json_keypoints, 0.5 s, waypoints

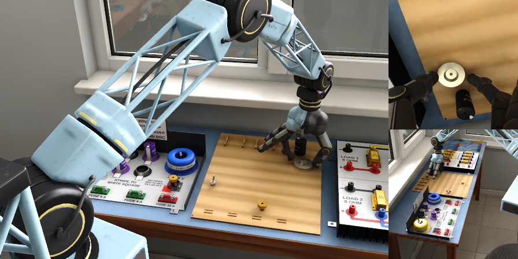R 848 -200 28, -1 2 -100, -1 100 2, 55, tips 0 -41 176, 30 124 158, 0 38 178, -30 124 157. Base. Camera -294 -512 841, 73 44 -52, 49 -87 -4
{"arm": {"points": [848.5, -203.0, 147.6, 848.0, -238.1, 26.8, 847.3, -162.8, 28.5], "thumb": [0.0, -40.7, 175.8], "index": [30.3, 123.8, 157.9], "middle": [0.0, 37.9, 178.1], "ring": [-30.3, 124.4, 157.0]}, "base": [0.0, 0.0, 0.000]}

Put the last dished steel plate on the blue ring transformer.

{"arm": {"points": [847.9, -202.7, 147.4, 847.4, -226.7, 26.9, 846.9, -173.6, 28.0], "thumb": [0.0, -28.2, 175.8], "index": [30.3, 124.5, 157.6], "middle": [0.0, 25.3, 178.1], "ring": [-30.3, 124.4, 157.7]}}
